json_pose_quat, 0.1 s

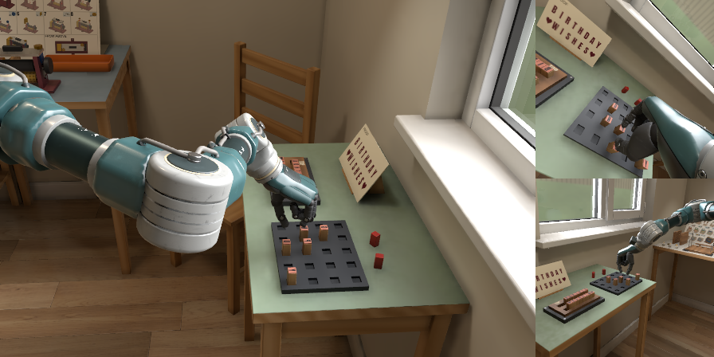R 498 -372 80, 1 0 -100, 76 -64 1, 10, tips 14 29 124, 15 66 126, 7 43 74, -10 40 66, -22 39 60. Base. Camera -125 -894 687, 61 59 -53, 71 -71 3
{"arm": {"position": [0.498, -0.372, 0.080], "rotation": [0.002, 0.907, 0.421, 0.006], "gripper": 0.010, "thumb": [0.014, 0.029, 0.124], "index": [0.015, 0.066, 0.126], "middle": [0.007, 0.043, 0.074], "ring": [-0.010, 0.040, 0.066], "little": [-0.022, 0.039, 0.060]}, "base": [0.000, 0.000, 0.000]}

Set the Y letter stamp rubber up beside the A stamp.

{"arm": {"position": [0.456, -0.408, 0.079], "rotation": [0.000, 0.907, 0.422, 0.003], "thumb": [0.015, 0.030, 0.124], "index": [0.014, 0.065, 0.125], "middle": [0.006, 0.043, 0.074], "ring": [-0.010, 0.040, 0.065], "little": [-0.021, 0.039, 0.060]}}
